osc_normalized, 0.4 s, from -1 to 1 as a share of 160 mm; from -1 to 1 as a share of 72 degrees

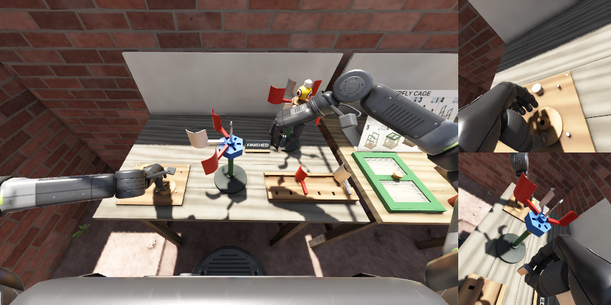R 416 -172 253, 0 0 -100, 20 98 0, 5, tips 16 35 124, 20 57 126, 3 54 125, -12 50 121, -27 50 109. L 379 270 55, 3 -8 -100, -94 -33 0, 46, tips 15 -16 124, 21 -77 125, 4 -77 126, -12 -78 122, -28 -80 109. Base. Head 0 50. Camera 69 0 617, 64 0 -77, 0 -100 0

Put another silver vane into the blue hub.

[0.265, 0.607, 0.122, 0.005, -0.002, -0.092, 1.00, -0.008, 0.000, 0.000, 0.000, 0.000, 0.000, 0.000, 0.000, 0.000, 0.000, 0.000, 0.000, 0.000, 0.000, 0.000, 0.003, 0.003, -0.002, 0.000, 0.000, 0.000, 0.04, 0.000, 0.000, 0.000, 0.000, 0.000, 0.000, 0.000, 0.000, 0.000, 0.000, 0.000, 0.000, 0.000, 0.000, 0.000, 0.000, 0.000, 0.000, 0.000, 0.000]
